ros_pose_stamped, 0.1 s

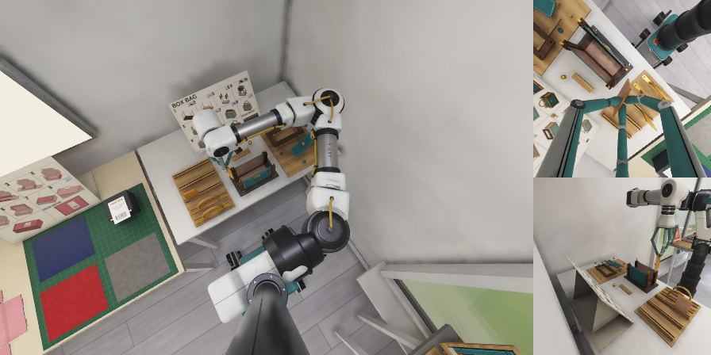R 457 -78 259, 0 0 -100, -26 97 0, 4, tips 0 -7 200, 8 5 199, -7 5 200. Base. Camera 31 -34 1132, 31 -18 -93, -50 -87 0
pose: {position: {x: 0.4572, y: -0.0779, z: 0.2594}, orientation: {x: -0.129, y: 0.992, z: 0.000, w: 0.000}}
gripper: {position: 0.0041}
thumb: {thumb_x: 0.0000, thumb_y: -0.0073, thumb_z: 0.2001}
index: {index_x: 0.0078, index_y: 0.0049, index_z: 0.1995}
middle: {middle_x: -0.0073, middle_y: 0.0049, middle_z: 0.2000}
base: {forward: 0.0000, left: 0.0000, turn_left: 0.000}

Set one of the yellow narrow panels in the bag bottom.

pose: {position: {x: 0.4498, y: -0.0998, z: 0.2614}, orientation: {x: -0.034, y: 0.999, z: 0.000, w: 0.000}}
gripper: {position: 0.0000}
thumb: {thumb_x: 0.0000, thumb_y: 0.0040, thumb_z: 0.1963}
index: {index_x: 0.0048, index_y: -0.0025, index_z: 0.1975}
middle: {middle_x: -0.0035, middle_y: -0.0034, middle_z: 0.1977}
base: {forward: -0.0002, left: 0.0001, turn_left: 0.000}
